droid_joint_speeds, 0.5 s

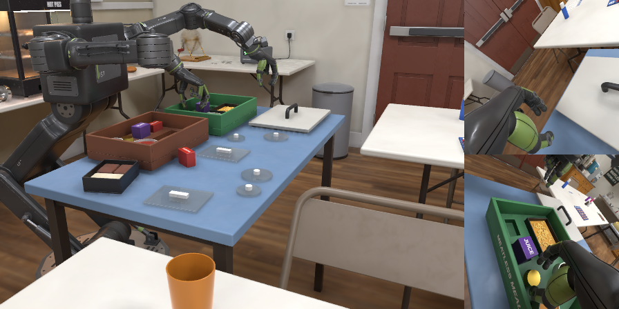R joints 93 0 -95 114 -125 86 -91, 352 125 68, 1 -5 -100, 90 44 -1, 39, tips 16 21 124, 23 76 125, 6 74 125, -10 41 61, -22 40 55. L joints 116 49 -122 89 -111 76 -88, 577 371 115, 1 0 -100, -66 -75 0, 36, tips 15 -21 124, 23 -73 125, 6 -72 125, -10 -40 66, -21 -39 59. Torso joints 319. Base. Camera 847 -1293 417, -23 91 -34, 97 24 -1

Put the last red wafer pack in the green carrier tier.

[0.13, 0.69, 0.21, 0.44, 0.19, 0.08, -0.12, 0.59, 0.000, 0.000, 0.000, 0.000, -0.006, 0.000, 0.000, 0.000, 0.000, 0.000, -0.001, 0.003, 0.000, -0.002, 0.004, -0.02, -0.33, 0.10, 0.06, 0.10, 0.20, 0.32, 0.61, 0.000, 0.012, 0.002, 0.002, -0.008, 0.000, 0.000, -0.007, 0.000, 0.000, 0.000, 0.002, 0.000, 0.000, 0.005, -0.001, 0.000, 0.000, 0.000]
